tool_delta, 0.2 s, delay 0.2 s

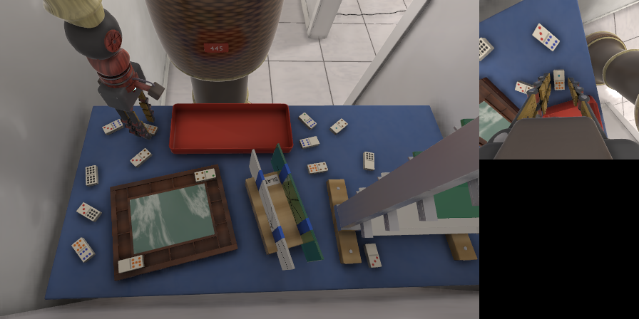R -227 580 362, 0 100 0, 28 0 96, 40. Base. Camera 1374, 3 91 41, 100 -4 0

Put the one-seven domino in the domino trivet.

R500500507500500500479 B500500500
